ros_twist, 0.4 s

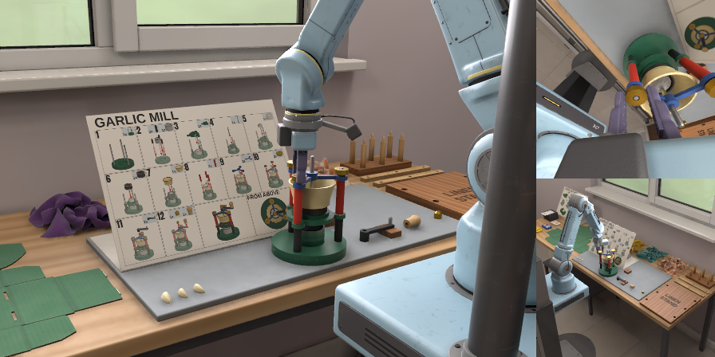R 438 97 947, 0 1 -100, 92 -40 0, 27. Base. Camera -412 693 1252, 81 -50 -29, -52 -85 1

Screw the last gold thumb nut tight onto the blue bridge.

twist: {linear: {x: 0.021, y: 0.017, z: 0.000}, angular: {x: -0.01, y: -0.01, z: -2.17}}
gripper: {position: 0.021}
cmd_vel: {linear: {x: 0.000, y: 0.000}, angular: {z: 0.000}}
